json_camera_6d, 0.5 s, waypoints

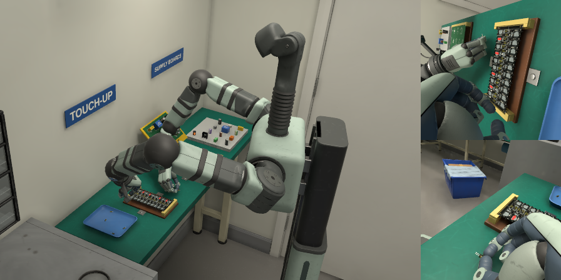R -124 192 1742, 49 82 29, -29 46 -84, 0, tips 15 32 91, 16 44 92, 5 36 58, -8 35 51. L -287 190 1587, -41 66 62, -65 26 -71, 4, tips 14 -27 91, 15 -51 92, 5 -37 62, -8 -34 55. Base. Camera 1049, 8 -87 -49
{"right": {"position": [-0.124, 0.192, 1.742], "rotation": [0.822, -0.331, -0.463, -0.286, 0.463, -0.839], "gripper": 0.000, "thumb": [0.015, 0.032, 0.091], "index": [0.016, 0.044, 0.092], "middle": [0.005, 0.036, 0.058], "ring": [-0.008, 0.035, 0.051]}, "left": {"position": [-0.287, 0.190, 1.587], "rotation": [0.633, 0.702, -0.326, -0.655, 0.261, -0.709], "gripper": 0.004, "thumb": [0.014, -0.027, 0.091], "index": [0.015, -0.051, 0.092], "middle": [0.005, -0.037, 0.062], "ring": [-0.008, -0.034, 0.055]}, "base": [0.000, 0.000, 0.000]}

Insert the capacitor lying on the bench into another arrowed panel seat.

{"right": {"position": [-0.124, 0.184, 1.736], "rotation": [0.843, -0.317, -0.434, -0.261, 0.465, -0.846], "gripper": 0.000, "thumb": [0.015, 0.035, 0.089], "index": [0.017, 0.042, 0.091], "middle": [0.005, 0.036, 0.058], "ring": [-0.008, 0.034, 0.051]}, "left": {"position": [-0.287, 0.190, 1.587], "rotation": [0.633, 0.702, -0.326, -0.655, 0.261, -0.709], "gripper": 0.004, "thumb": [0.014, -0.027, 0.091], "index": [0.015, -0.051, 0.092], "middle": [0.005, -0.037, 0.063], "ring": [-0.008, -0.034, 0.055]}, "base": [0.000, 0.000, 0.000]}
